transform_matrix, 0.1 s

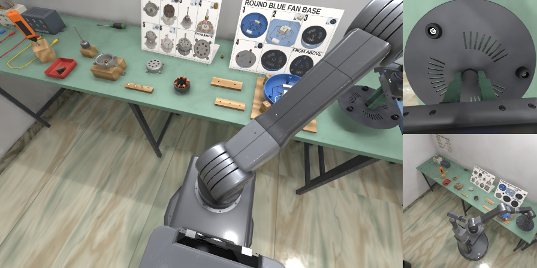R 513 -514 911, 0 0 -100, 100 -1 0, 27. Base. Camera -102 15 1432, 50 14 -86, 26 -97 0
matrix: 0.007 1.000 -0.002 0.513 1.000 -0.007 -0.005 -0.514 -0.005 -0.002 -1.000 0.911; gripper: 0.027
base: 0.000 0.000 0.000

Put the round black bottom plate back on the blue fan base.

matrix: 0.007 1.000 -0.003 0.513 1.000 -0.007 -0.003 -0.499 -0.003 -0.003 -1.000 0.949; gripper: 0.000
